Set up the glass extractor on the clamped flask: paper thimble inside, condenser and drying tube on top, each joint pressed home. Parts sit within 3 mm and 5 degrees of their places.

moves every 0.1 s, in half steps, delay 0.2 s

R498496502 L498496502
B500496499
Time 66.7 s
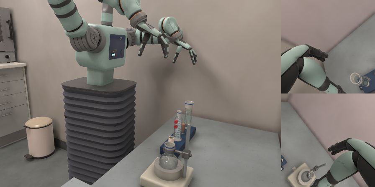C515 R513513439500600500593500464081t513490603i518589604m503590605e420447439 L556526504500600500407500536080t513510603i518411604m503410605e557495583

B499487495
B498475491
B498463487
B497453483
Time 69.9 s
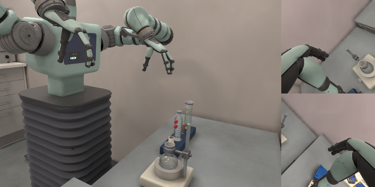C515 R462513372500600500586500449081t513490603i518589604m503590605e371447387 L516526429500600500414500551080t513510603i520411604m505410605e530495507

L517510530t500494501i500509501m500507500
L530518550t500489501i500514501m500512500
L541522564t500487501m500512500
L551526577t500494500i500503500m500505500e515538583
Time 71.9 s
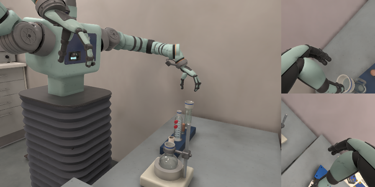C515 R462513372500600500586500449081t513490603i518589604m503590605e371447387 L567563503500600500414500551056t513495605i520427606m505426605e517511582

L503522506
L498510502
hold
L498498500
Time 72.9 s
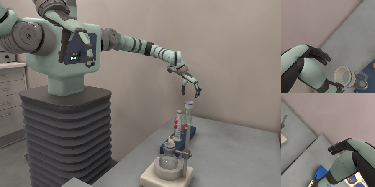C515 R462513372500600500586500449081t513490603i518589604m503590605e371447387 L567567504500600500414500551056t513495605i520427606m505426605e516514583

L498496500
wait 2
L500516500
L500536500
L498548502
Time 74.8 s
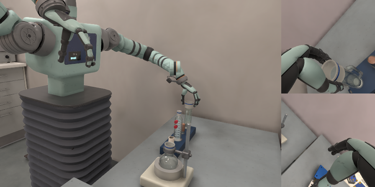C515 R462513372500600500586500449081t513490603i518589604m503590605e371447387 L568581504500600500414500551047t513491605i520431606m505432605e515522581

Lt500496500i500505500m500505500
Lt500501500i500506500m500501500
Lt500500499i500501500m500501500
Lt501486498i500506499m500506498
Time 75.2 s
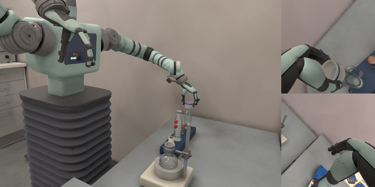C515 R462513372500600500586500449081t513490603i518589604m503590605e371447387 L568580504500600500414500551039t513489605i520437606m505436606e515522581

Lt502472494i499511497m500512496
Lm500512496
Lt502474494i498513497m500514496
hold
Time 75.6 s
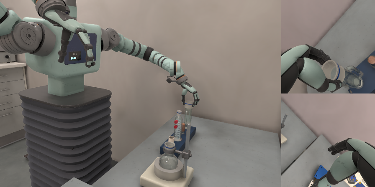C515 R462513372500600500586500449081t513490603i518589604m503590605e371447387 L568581504500600500414500551036t513486604i520438605m505437605e515522581

hold
Lt502474493m499513496
L498494500
L498482500
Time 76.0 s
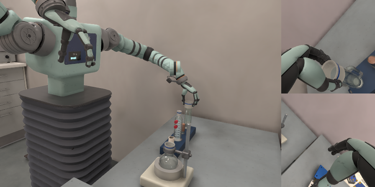C515 R462513372500600500586500449081t513490603i518589604m503590605e371447387 L568581504500600500414500551036t513487605i520438605m506438605e515522581

L498462500
L498436500
L498416498t502473493i499513497m500514496
L494402491t502470491i499515497m500515495
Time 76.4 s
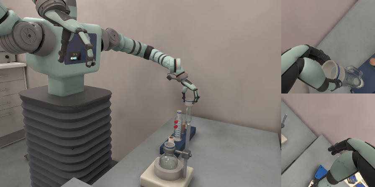C515 R462513372500600500586500449081t513490603i518589604m503590605e371447387 L568571504500600500414500551036t513486605i520438605m505438605e515518582

L489396480t502466489i499517496m500517494
L485398466t503465487i498517495m500518493
L478404453t503465488
L474414439
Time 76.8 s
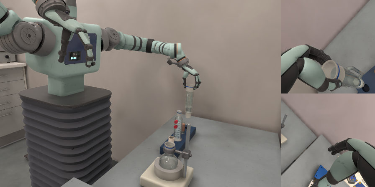C515 R462513372500600500586500449081t513490603i518589604m503590605e371447387 L566552499500600500414500551035t513486604i521438605m505437605e518507581

L468426428
L465438418
L462450413
L459462409
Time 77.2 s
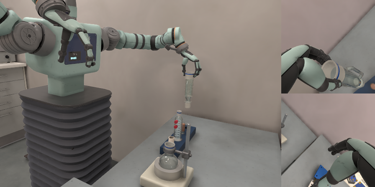C515 R462513372500600500586500449081t513490603i518589604m503590605e371447387 L559535481500600500414500551035t513486605i520439605m506438605e526504568

L459470405
L458478403
L458486403
L456492402e510504395
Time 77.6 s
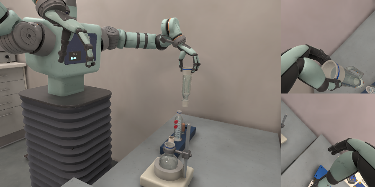C515 R462513372500600500586500449081t513490603i518589604m503590605e371447387 L550530460500600501414499551035t513486605i520439605m506438605e533502548

L456498404
L456504404
L458508403
L459514405
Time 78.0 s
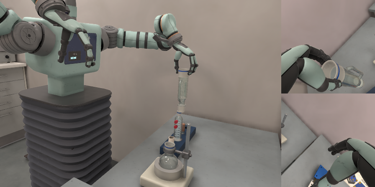C515 R462513372500600500586500449081t513490603i518589604m503590605e371447387 L541530438500600501414499551035t513486605i520439605m506438605e534502525

L459518407
L462522413
L465524418t505465488
L471526434
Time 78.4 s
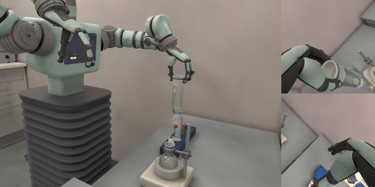C515 R462513371500600500586500449081t513490603i518589604m503590605e371447387 L532535418500600501414499551035t513486605i520439605m506438605e529503504

L478526451
L485522472
L492516487
L497508496
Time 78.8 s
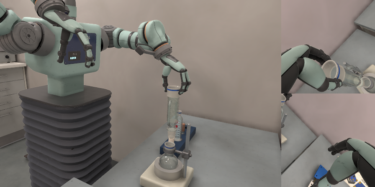C515 R462513371500600500586500449081t513490603i518589604m503590605e371447387 L528540408500600501414499551035t514486605i520438605m506438605e523506493

hold
hold
hold
hold
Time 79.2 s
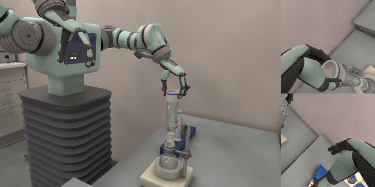C515 R462513372500600500586500449081t513490603i518589604m503590605e371447387 L528542407500600500414500551035t514486605i520438605m506438605e522506492

hold
L501496506
Lt502465487m499517494
hold
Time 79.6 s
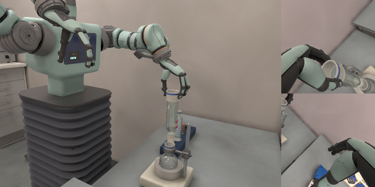C515 R462513371500600500586500449081t513490603i518589604m503590605e371447387 L528542407500600500414500551035t514486605i520438605m506438605e522507493

L499496504
hold
hold
L497500505
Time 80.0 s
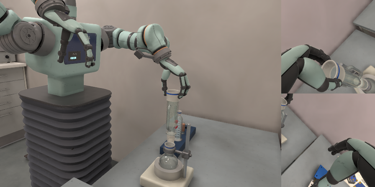C515 R462513372500600500586500449081t513490603i518589604m503590605e371447387 L528542407500600500414500551035t514486604i520438605m505438605e522507493

L495504505
L497508505
L498512502
L498516502
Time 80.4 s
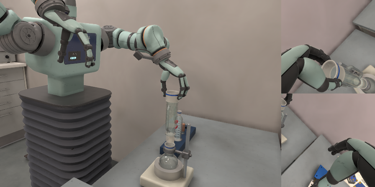C515 R462513372500600500586500449081t513490603i518589604m503590605e371447387 L528544407500600500414500551035t514486604i520438605m505438605e522507493

L499518504
L498518502
L498518502
L500516502
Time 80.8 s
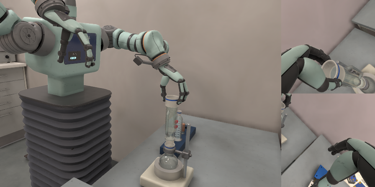C515 R462513372500600500586500449081t513490603i518589604m503590605e371447387 L528549407500600500414500551035t514486604i520438605m505438605e522510493

L500514500
L498514500
L498512502t501466488
L499512504
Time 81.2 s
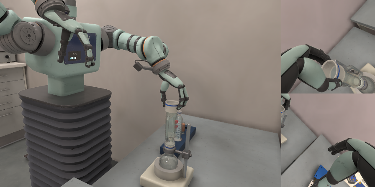C515 R462513372500600500586500449081t513490603i518589604m503590605e371447387 L528552407500600500414500551035t514486604i520438605m505438605e521512493

L499516504
L501518504
L500518502
L499518504
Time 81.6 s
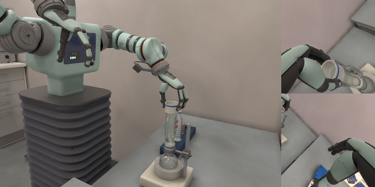C515 R461513372500600500586500449081t513490603i518589604m503590605e371447387 L528553407500600500414500551035t513485604i520438605m505437605e521513493

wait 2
L501508504
L501500504
L499496504
L499492506
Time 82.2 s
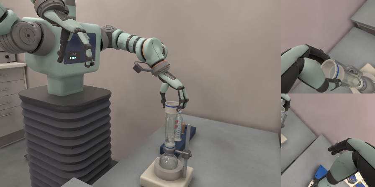C515 R462513372500600500586500449081t513490603i518589604m503590605e371447387 L528552407500600500414500551035t513485604i520438605m505437605e521513493

L499492506
hold
hold
L499496504t501482496i499509498m500510497
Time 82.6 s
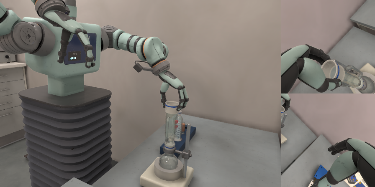C515 R462513371500600500586500449081t513490603i518589604m503590605e371447387 L528552407500600500414499551035t513485604i520438605m505437605e521512493

Lt500501500i500501500m500501500
Li500499500m500499500
L499498504t500501500i500499500m500499500
Lt500501500i500498500m500498500
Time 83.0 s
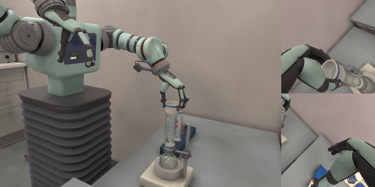C515 R462513372500600500586500449081t513490603i518589604m503590605e371447387 L528552407500600500414500551039t514487604i521436605m505435605e521512493

Lt500502500i500498500m500498500
Lt499508500i499491500m500492500
Li499491500m500492500
Lt499505500i499494500m500495500
L498494502t500501500i500499500
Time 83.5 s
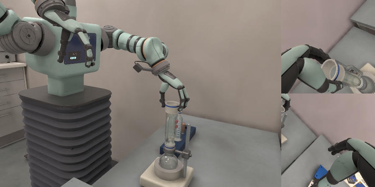C515 R462513372500600500586500449081t513490603i518589604m503590605e371447387 L528552407500600500414500551054t513494604i520427605m505427605e521512493

L498480502t500505500i500496500m500495500
L499466504t500510500i500490500m500489500
L500454510t500515499i500486500m500485500
L503450518i500491500m500488500
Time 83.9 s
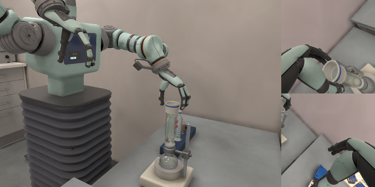C515 R462513371500600500586500449081t513490603i518589604m503590605e371447387 L528549407500600500414500551064t513499604i520422606m505422606e522511493

L508472537i500494499
L511502557
L516530572
L517550582
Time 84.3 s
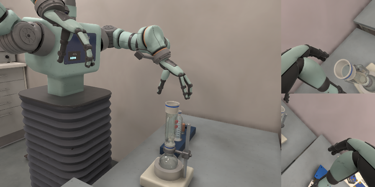C515 R462513371500600500586500449081t513490603i518589604m503590605e371447387 L529544414500600500414500551080t513510603i520412605m506411606e526509500

L517562582
L516568576
L514572573
L513574571
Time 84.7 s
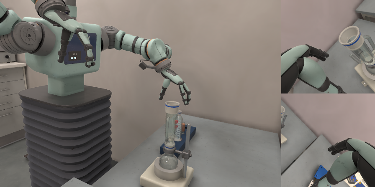C515 R462513372500600500586500449081t513490603i518589604m503590605e371447387 L533559433500600500414500551080t513510603i520411604m506411606e530517517

L513576567
L512580563
L511580555
L509578547
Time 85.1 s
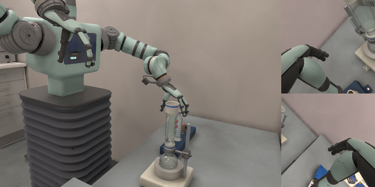C515 R462513372500600500586500449081t513490603i518589604m503590605e371447387 L536574446500600500414500551080t513510603i520411604m506411606e529527532

L507568533
L503556522
L500540512
L499524506
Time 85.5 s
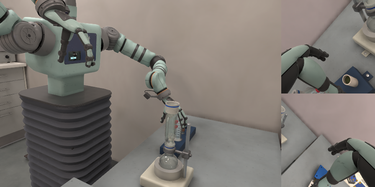C515 R462513372500600500586500449081t513490603i518589604m503590605e371447387 L538591453500600500414500551080t513510603i520411604m506411606e526534539

L498510502
hold
hold
hold
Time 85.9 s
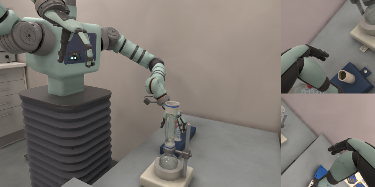C515 R462513372500600500586500449081t513490603i518589604m503590605e371447387 L538594454500600500414500551080t513510603i520411604m506411606e525535539

hold
hold
L500496500
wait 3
Lm500501500
Li498500500m499515499
Li495500500m498539488
Li494500500m499548467
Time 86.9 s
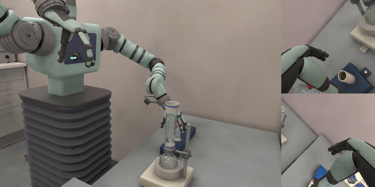C515 R462513372500600500586500449081t513490603i518589604m503590605e371447387 L538594453500600500414500551080t513510603i520411604m506411606e525535539

Li495500500m501535461
Lm501516469
hold
hold
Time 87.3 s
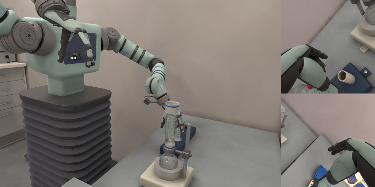C515 R462513372500600500586500449081t513490603i518589604m503590605e371447387 L538594453500600500414500551061t513510603i514412604m505461572e525535539

hold
L498504502t500495501i500510501e503496495
L498510502t500490501i500515501e501500496
L498514500t500488501i500515501
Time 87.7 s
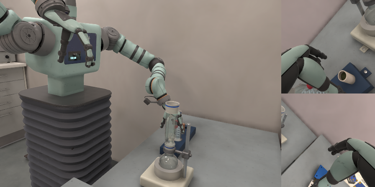C515 R462513372500600500586500449081t513490603i518589604m503590605e371447387 L538594453500600500414500551060t513510603i513412604m505464563e525535539

L496520501t500487500i500513500
L496522503t500489500i500511500
L498520502t500488500i500505500
L498518502t500498500
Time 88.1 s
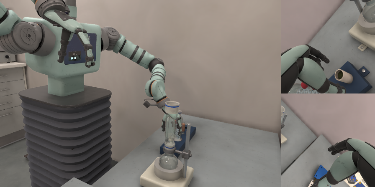C515 R462513372500600500586500449081t513490603i518589604m503590605e371447387 L538598453500600500414500551036t513496605i513430605m505464563e524537538

L498516502t500497500i500504500m500500498
L498514502t500501500i500502500m500500499
L500510502t500496500
L500506502t500496500m500500501
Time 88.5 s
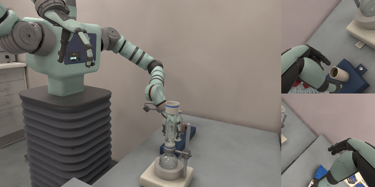C515 R462513372500600500586500449081t513490603i518589604m503590605e371447387 L537603453500600500414500551027t513490605i513436605m505464562e523539538

L498504502i500504500m500499500
Li499500500
Lt500497500i500503500
Li500503500m500500501
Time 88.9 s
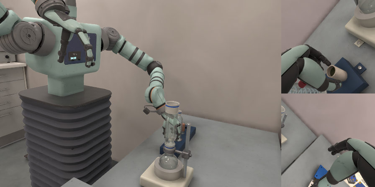C515 R462513372500600500586500449081t513490603i518589604m503590605e371447387 L538604453500600500414500551023t513486605i513437605m505463562e523540538

Lt500495500i500505500
Lt500495500i500505500
Lt500495500i500505500
Lt500495500i500505500
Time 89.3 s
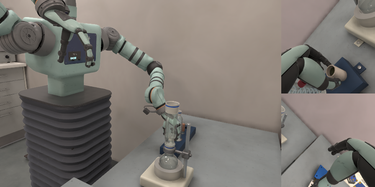C515 R462513372500600500586500449081t513490603i518589604m503590605e371447387 L538604453500600500414500551017t513482605i513442605m505463562e523540538

Lt500495500i500505500
Lt500498499i500503499
Lt500496499i500505499m500500498
Lm500500497
Lt500494499i501506499
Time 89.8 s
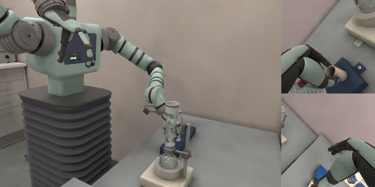C515 R462513372500600500586500449081t513490603i518589604m503590605e371447387 L538604453500600500414500551013t513479605i513444606m505463563e523540538

Lm500500497
hold
hold
L498482500
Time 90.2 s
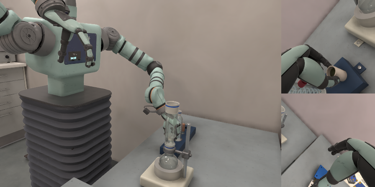C515 R462513372500600500586500449081t513490603i518589604m503590605e371447387 L538604453500600500414500551012t513479605i513445606m505463559e523540538

L498460500
L500434502e517468503
L500414500e523458502
L497400494e524454496
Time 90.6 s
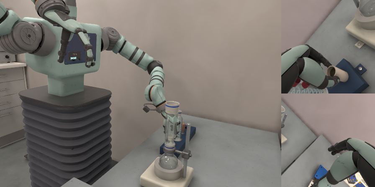C515 R462513372500600500586500449081t513490603i518589604m503590605e371447387 L538597453500600500414500551012t513479605i513445606m505463558e525536539

L496392488e522452488
L495388481e523448478
L494392473e521448468
L492394465e518448459
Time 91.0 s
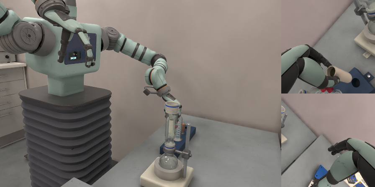C515 R462513372500600500586500449081t513490603i518589604m503590605e371447387 L537577451500600500414500551012t513479605i513445606m505463558e530526537

L489394459e512444449
L489398453
L488404449
L485406442
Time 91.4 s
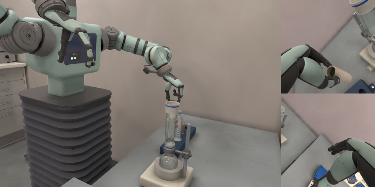C515 R462513372500600500586500449081t513490603i518589604m503590605e371447387 L536554443500600500414500551012t513479605i513445606m505463558e533514527

L484410436
L483416430
L482422426
L482436424
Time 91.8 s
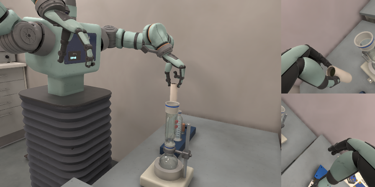C515 R462513372500600500586500449081t513490603i518589604m503590605e371447387 L532533427500600501414499551012t513479605i513445606m505463558e531501511

L482454424
L486484435
L489510453
L494522475
